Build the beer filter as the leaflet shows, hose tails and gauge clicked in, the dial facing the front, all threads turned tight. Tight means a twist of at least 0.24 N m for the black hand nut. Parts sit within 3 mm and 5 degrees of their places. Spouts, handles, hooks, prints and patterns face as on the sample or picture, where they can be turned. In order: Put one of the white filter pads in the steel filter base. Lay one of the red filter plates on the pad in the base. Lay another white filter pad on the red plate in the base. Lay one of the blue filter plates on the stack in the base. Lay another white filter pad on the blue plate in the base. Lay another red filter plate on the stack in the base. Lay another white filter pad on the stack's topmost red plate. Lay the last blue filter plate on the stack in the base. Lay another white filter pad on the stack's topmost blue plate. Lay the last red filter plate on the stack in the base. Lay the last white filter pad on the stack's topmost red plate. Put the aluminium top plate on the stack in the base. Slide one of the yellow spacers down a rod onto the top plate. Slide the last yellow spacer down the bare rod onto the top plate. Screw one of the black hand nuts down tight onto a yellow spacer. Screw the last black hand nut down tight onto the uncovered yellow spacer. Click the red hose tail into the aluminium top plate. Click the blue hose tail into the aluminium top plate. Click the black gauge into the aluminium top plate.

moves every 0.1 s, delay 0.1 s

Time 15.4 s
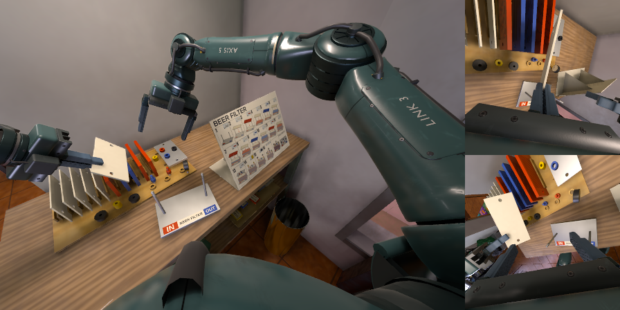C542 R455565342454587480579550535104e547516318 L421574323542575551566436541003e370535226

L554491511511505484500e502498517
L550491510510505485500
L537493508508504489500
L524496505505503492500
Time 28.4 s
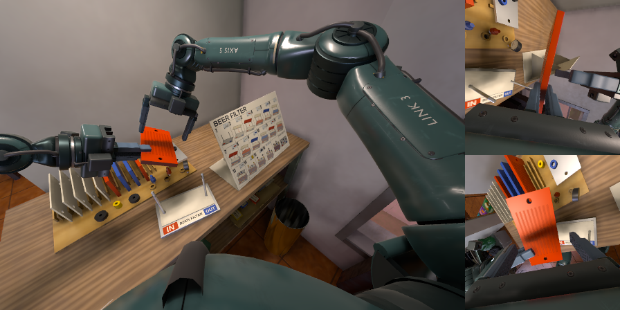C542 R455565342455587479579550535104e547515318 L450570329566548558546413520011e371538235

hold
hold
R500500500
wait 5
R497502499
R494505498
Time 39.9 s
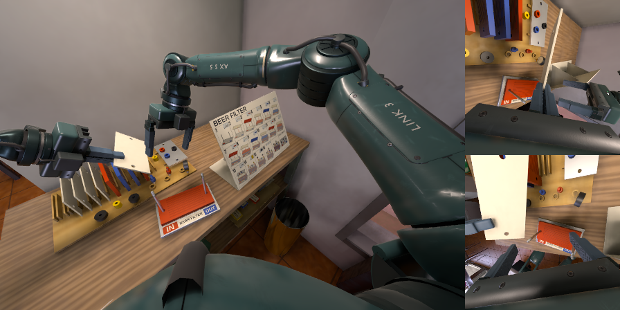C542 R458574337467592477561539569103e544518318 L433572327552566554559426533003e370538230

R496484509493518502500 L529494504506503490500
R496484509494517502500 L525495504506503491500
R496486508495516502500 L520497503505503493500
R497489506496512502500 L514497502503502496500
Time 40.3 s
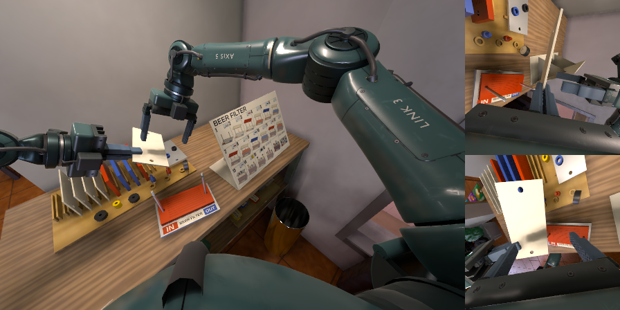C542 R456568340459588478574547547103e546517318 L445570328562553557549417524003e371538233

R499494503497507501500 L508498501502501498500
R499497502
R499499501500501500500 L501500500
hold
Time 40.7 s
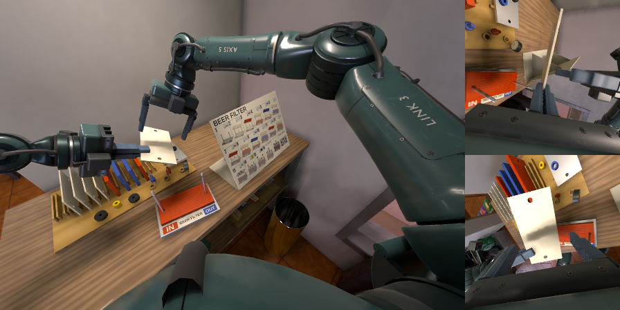C542 R455564342454587479579550536103e546515318 L449569329566549558546414520003e371538235

hold
hold
L500500500
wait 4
R500501500 L500500500500500499500
hold
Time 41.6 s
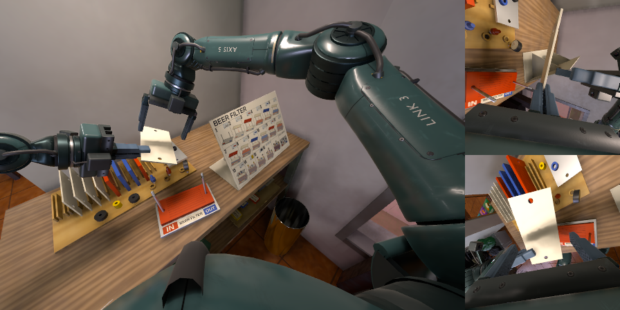C542 R455564342454587480579550536103e546515318 L449569329566549558546414520003e371538235

hold
hold
R498502500
R494506499
R490512498
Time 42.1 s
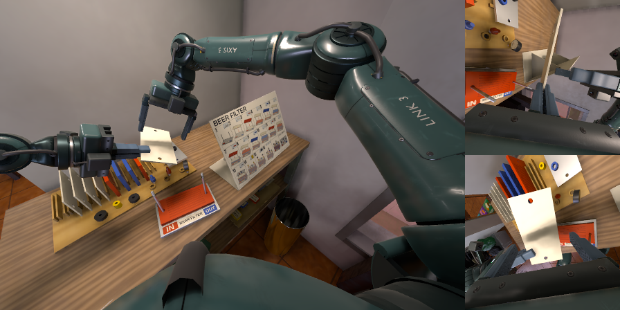C542 R455565342454587480579550536103e546516318 L449569329566548558546413520003e371538235

R487515498500501501500
R487515498
R490513498
R494509498
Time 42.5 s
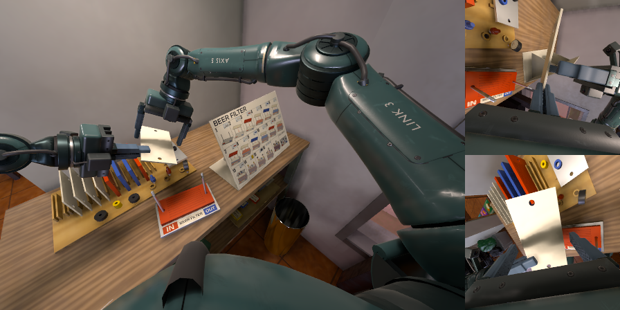C542 R450570342453586480579551535103e542519318 L449569329566548558546413520003e371538235

R498505499
hold
R500500500
R500500500500499500477
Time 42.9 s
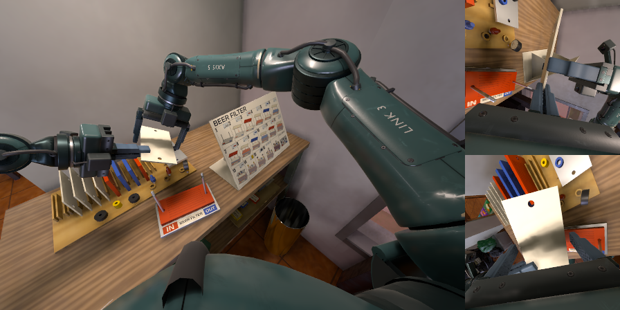C542 R449573341453586480579551535103e541520318 L449569329566548558545413520003e371538235

hold
R500500500500500500500
hold
hold
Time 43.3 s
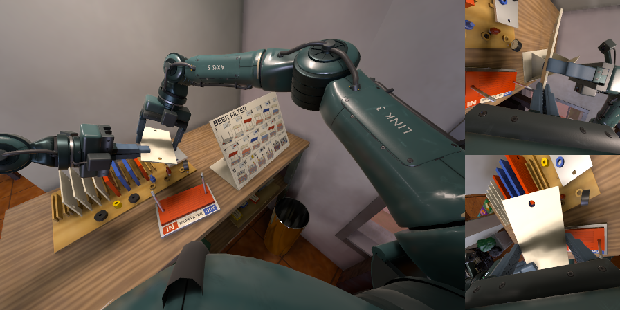C542 R448573341453586480578551536087e541520318 L450569329566548557545413520003e371538235

hold
R500500500500500500492 L500500500500500500522
hold
hold
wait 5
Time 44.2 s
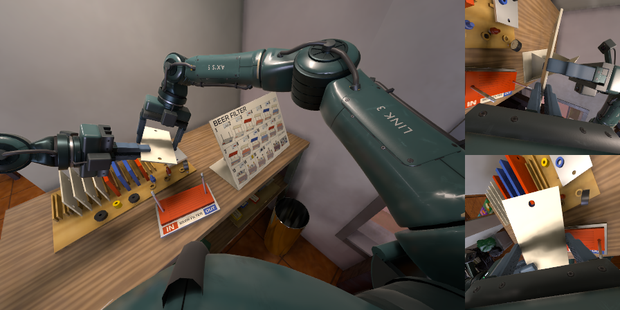C542 R448573341453586480578551536087e541520318 L450569329566548557545413520013e371538235

hold
hold
L499499500
L496496496
L490492491
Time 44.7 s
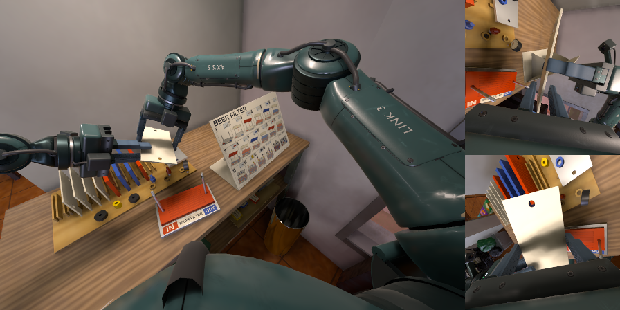C542 R448573341453586480578551536087e541520318 L449569329566548557545413520025e371538235

R501501499501498499500 L480487483500500501500
R502502497502495499500 L473483479499499501500
R504503494504489499500 L471488483497498504500
R505504493505485498500 L474498493495498507500
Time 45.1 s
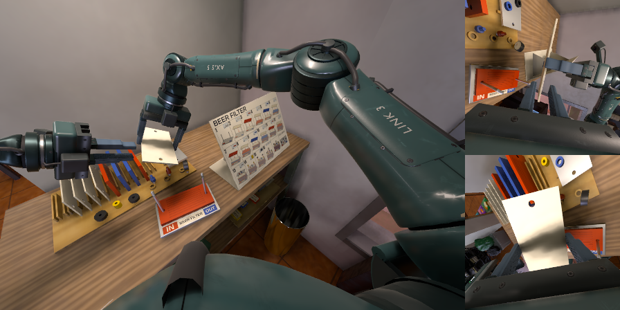C542 R449573341455587479578550539087e541520318 L442564323565549558546414521025e370539225

R507506492506482498500 L478510507492497511500
R507507491506481498500 L481519516491495514500
R507507491507481498500 L483524520490494516500
R507506491507482498500 L483524520490495516500
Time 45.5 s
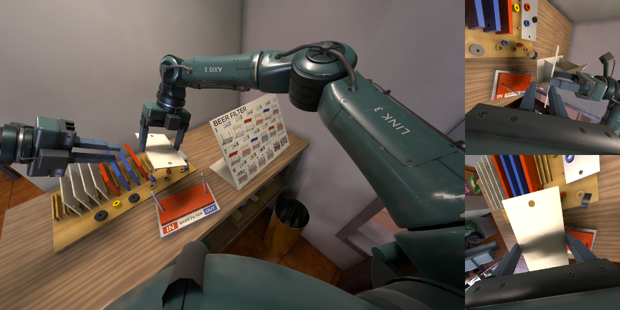C542 R451576337463590477567544560087e540521318 L432567324555563555557424531025e370538226

R507506491507481497500 L482524520489495516500
R507506492506481497500e496496498 L482523520490494515500e508488532
R507506492506481497500 L482523520490494515500
R507506492507481498500 L482522519490495516500
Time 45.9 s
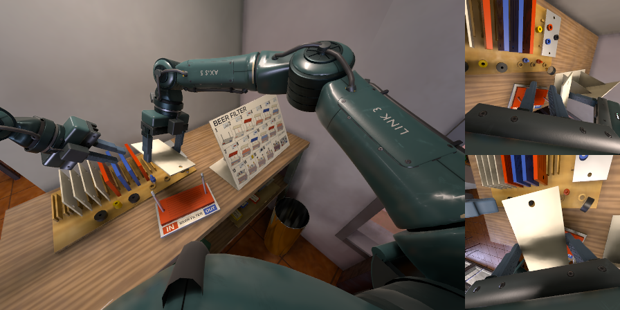C542 R454578334472593477549534580087e539520318 L425577332534581547569444546025e372534239

R507506492507481498500 L482522519490495516500
R507505492507482498500 L482521519490494516500
R506505492506482498500 L482522519490494516500
R507506493506482498500 L483521518490495515500
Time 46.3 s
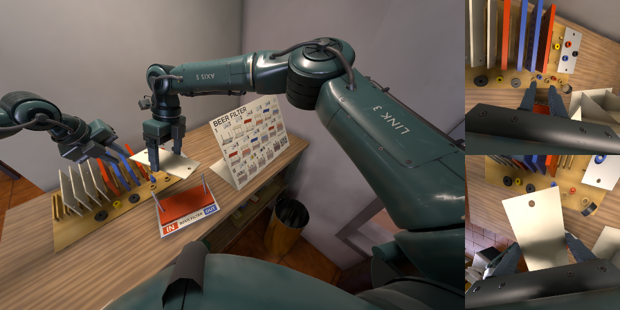C542 R457581330481596480526524593087e538519317 L418587341511592536575468558025e377531254

R507506492506481497500 L483520517490495514500
R507506492507481497500 L484519516491495514500
R506506493507481498500 L489513512494496511500
R506506493507481498500 L493508508496498507500
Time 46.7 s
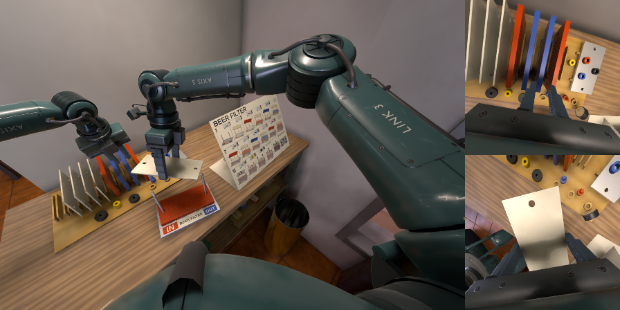C542 R460583327490598485500515599087e538519317 L411595348489597523575493566025e386531268

R507505493507481498500 L496503504498499503500
R506505492506482497500
R506506493506482497500
R506507494506483498500
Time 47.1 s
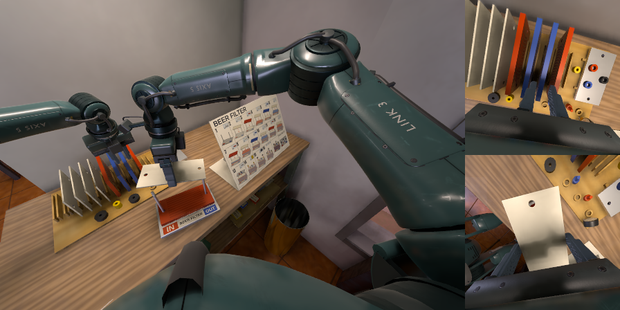C542 R463586324496600493473505596087e538517316 L409597350482597519573500568025e389531272

R505509495505487499500e500495498
R503511496503491499500
R501510498501495499500
R500508500 L500500500
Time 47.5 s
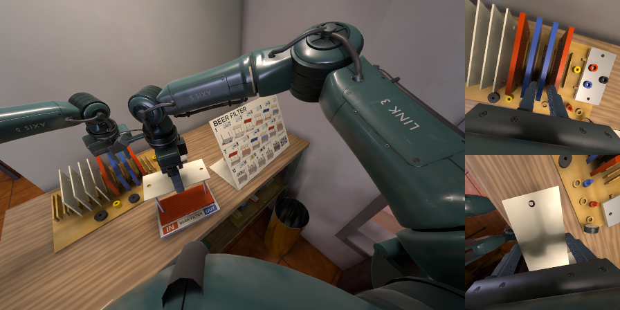C542 R464589322499600500455499589087e538516316 L409597350482597519573500568025e389531272

R500504500
hold
R500500500
hold
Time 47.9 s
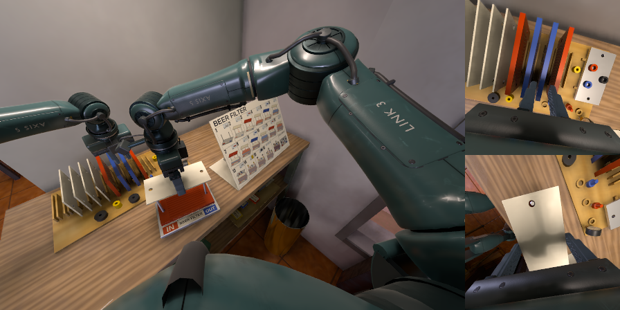C542 R465591322500600500454500589087e537517316 L409597350483597519573500568025e389531272

R500501500
hold
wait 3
R500501500501500500500
R500503500
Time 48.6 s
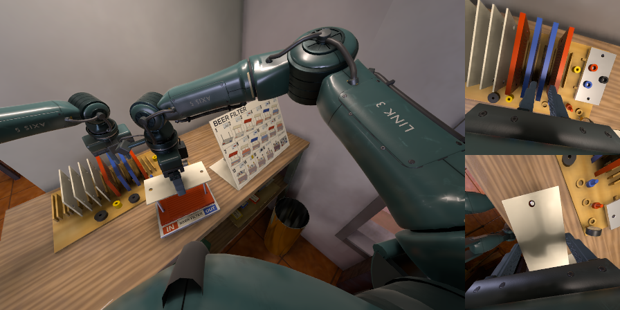C542 R465592322500600500454500589087e537517316 L409597350483597519573500568025e389531272

R500506500
R500512500
R500519500
R500527500
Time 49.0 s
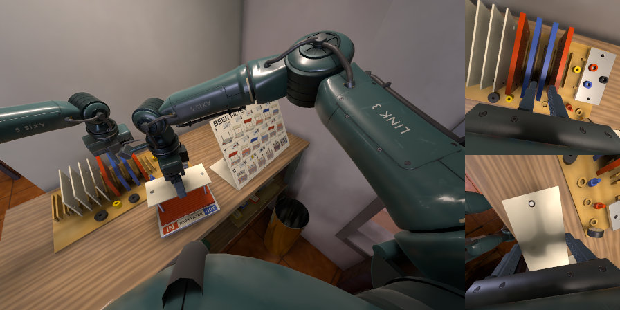C542 R464595322500600501454499589087e537518316 L409597350483597519573500568025e389531272

R500533500
R500536500
R500536500 L500501500
R500532500 L499504501
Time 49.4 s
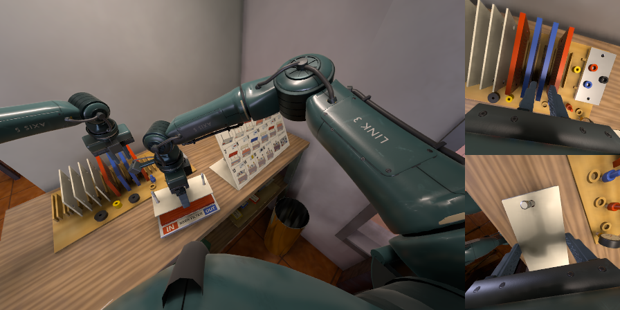C542 R464609322500600501454499589087e535525318 L409597350483597519573500568025e389531272

R500526500 L498508502
R500516500 L497513502500501500500
R500508500500500501517 L497518502
R500503500 L498520502
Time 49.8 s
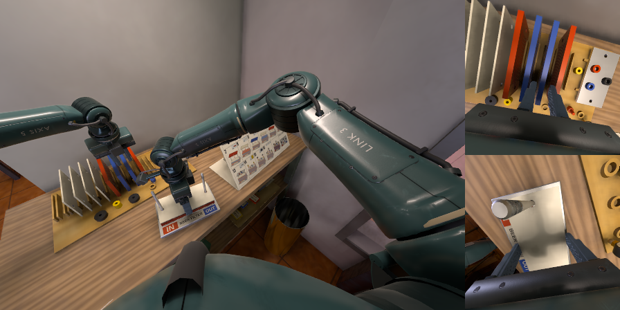C542 R464619322499600501454499589087e533531318 L408601351483597519574500567025e389532272

L499518502
L499513501
R501499500 L500508500500501500482e501500501
R501491500 L500504500
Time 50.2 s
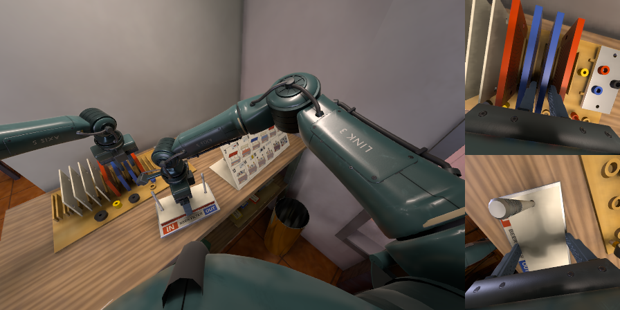C542 R464619322499600501454499589087e533532318 L407608351483597519574500567023e390536273

R500481500
R499469501500502500500
R498462502498505500500
R498466504496510501500
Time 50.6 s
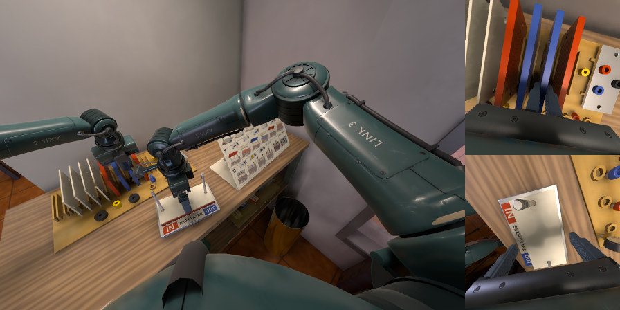C542 R464610322499600501455499590104e535528318 L407609352483597519574500567011e390535274

R497475507494515502500 L500499500
R497482508494518502500e504494500 L500492500
R496483508493519502500e503495500 L500482500
R497484507493519502500 L500464500
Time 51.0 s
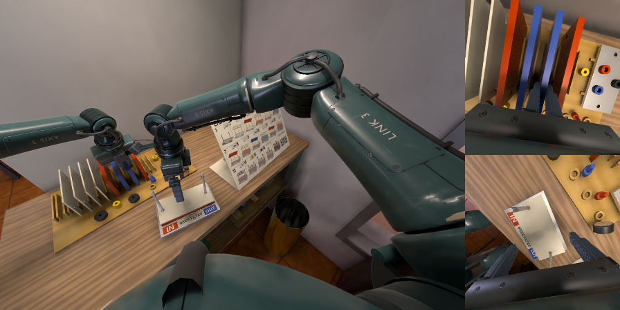C542 R463599324495600493476505597104e537524318 L407607351483597519575500567011e390535273

R497484507493519502500 L501451500
R496484507494519502500 L504448499502500499500
R496483508494519503500 L507453497503501497500
R496483508494518503500 L513468493506503492500
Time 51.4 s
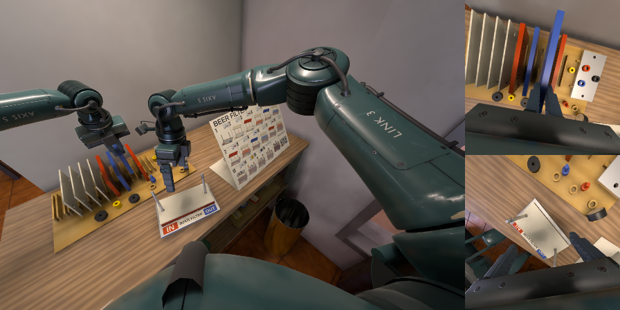C542 R462593328489598485503515599104e539523318 L408588351484597520575498567011e389528271

R496483509493519502500 L521481490508504488500
R496483508493519502500 L525489487510505485500
R496483508493519502500 L527491487510505484500
R496483509493519502500 L528492486511505484500
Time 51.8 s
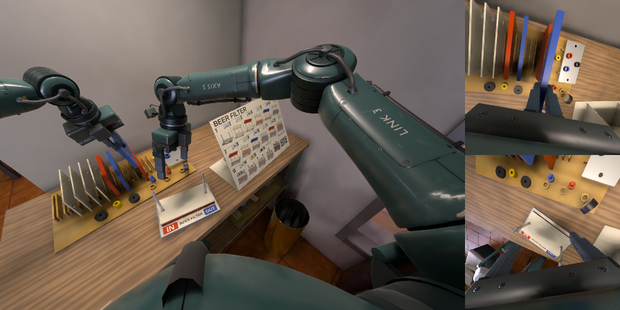C542 R460586331481596480529525592104e541522319 L417580347503595532576477560011e383527263

R495484508494518502500 L528492487511505484500
R495483508494519503500 L528492486511505483500
R496483508494519503500 L527492486510506483500
R496483510493519502500 L528491485511506484500
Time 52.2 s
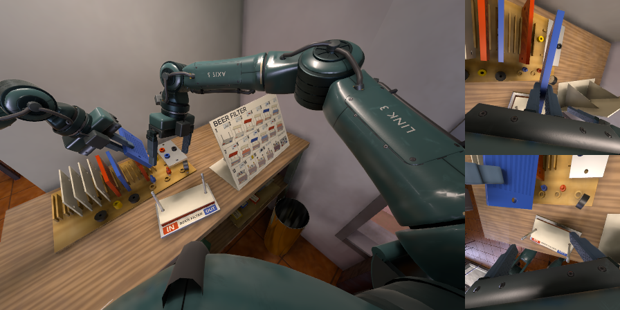C542 R458579335472593477551535578104e543520319 L429577341528585545571451550011e377532252

R496483509493519502500 L528490485511505484500
R495483509493519502500 L527490485511505484500
R496483509494518502500 L526490486511506484500
R496484510494518502500 L526491486511506484500
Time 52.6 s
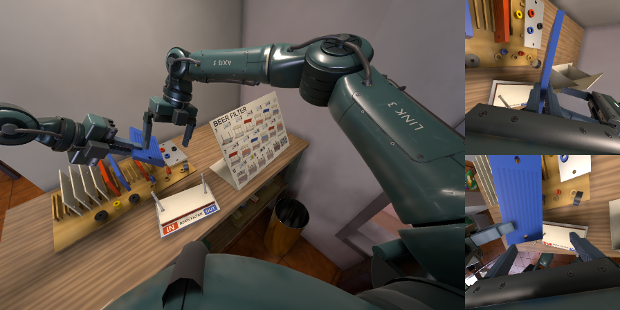C542 R457571339463590477569544558104e545519319 L440573335550568554561429535011e373537242

R496484509494517503500 L524491486510505485500
R497487507495514502500 L518492489507503489500
R499492504497509501500 L511494493504502493500
R499497502 L505498497
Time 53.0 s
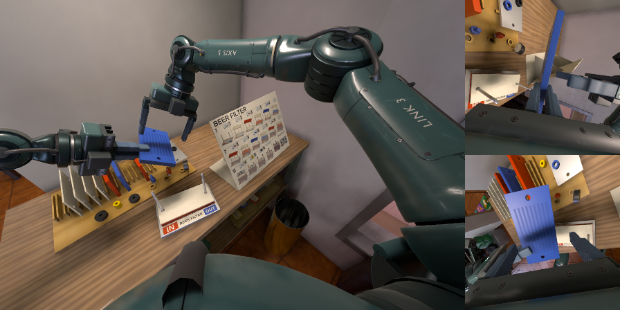C542 R455565342455587479578549538104e546517318 L449570330564551557548415522011e371541236

L502500499502501499500
R500500500500500500500
L500499499501500499500
R500500500 L500499500
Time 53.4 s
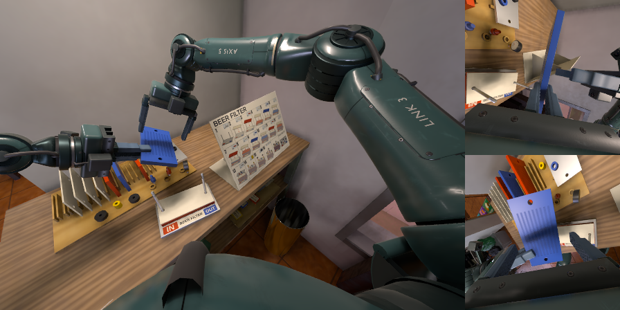C542 R455565342454587480579550536104e547516318 L450570329566549557546414520011e371541235

hold
hold
R498503499e497498499
R494506499
R489511497499500501500
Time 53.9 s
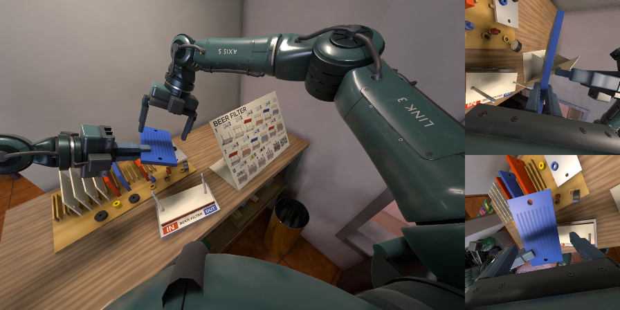C542 R455565342454587480579550536104e546516318 L449570329566548558546413520011e371541235

R487515496
R488516496
R491513497
R494509498
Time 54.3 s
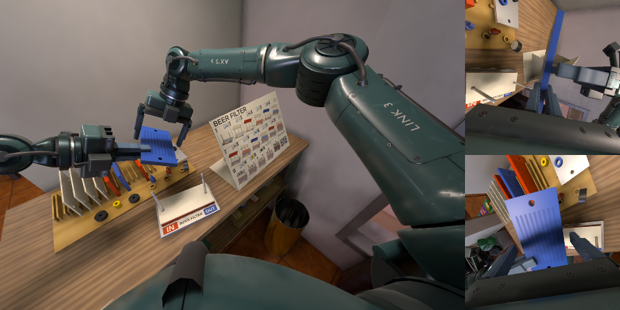C542 R450571341454586479579551535104e542519318 L449570329566548558546413520011e371541235

R497504499
hold
hold
R500500500500500500477
hold
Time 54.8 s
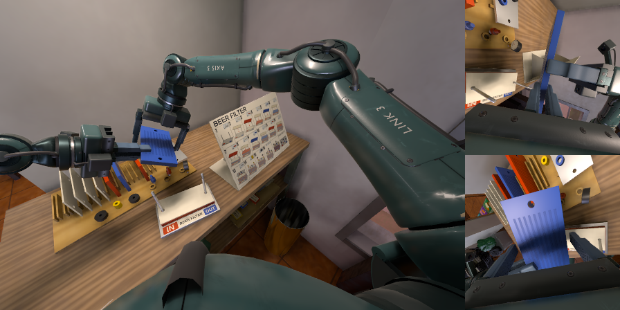C542 R448573340454586479579551535104e541520318 L449570329566548558546413520011e371541235

hold
hold
hold
hold
